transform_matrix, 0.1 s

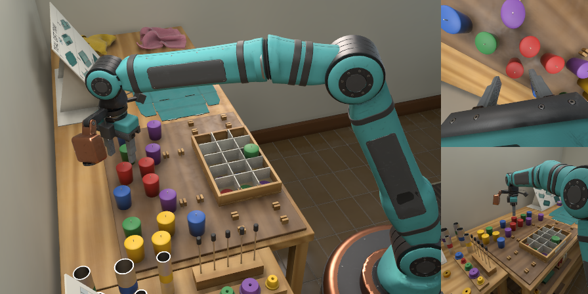R 875 -32 102, 0 0 -100, -92 39 0, 57. Camera 538 885 827, 7 -80 -60, -100 -8 -1
matrix: -0.394 -0.919 -0.002 0.875 -0.919 0.394 -0.001 -0.032 0.001 0.001 -1.000 0.102; gripper: 0.057

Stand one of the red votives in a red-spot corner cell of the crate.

matrix: -0.392 -0.920 -0.001 0.874 -0.920 0.392 -0.002 -0.031 0.002 0.000 -1.000 0.092
